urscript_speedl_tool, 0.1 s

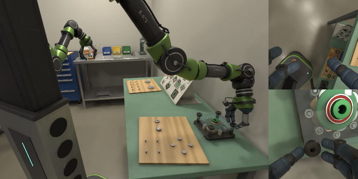R 462 433 553, -1 99 11, -6 -11 99, 26, tips 0 -23 145, 12 21 146, -12 19 146. L -350 208 1110, 5 98 17, 96 -10 28, 57, tips 0 31 145, 12 -57 147, -12 -29 147. Base. Camera 515, -1 41 91, 100 3 0

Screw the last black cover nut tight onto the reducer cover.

speedl(in_tool([0.000, 0.000, 0.000, 0.01, 0.21, -1.88]), a=5) # right
rq_move(200) # right
set_thumb([0.000, 0.000, 0.000]) # right
set_index([0.000, 0.000, 0.000]) # right
set_middle([0.000, 0.000, 0.000]) # right
speedl(in_tool([0.000, 0.000, 0.000, 0.00, 0.00, 0.00]), a=5) # left
rq_move(139) # left
set_thumb([0.000, 0.000, 0.000]) # left
set_index([0.000, 0.000, 0.000]) # left
set_middle([0.000, 0.000, 0.000]) # left
set_base([0.000, 0.000, 0.00])
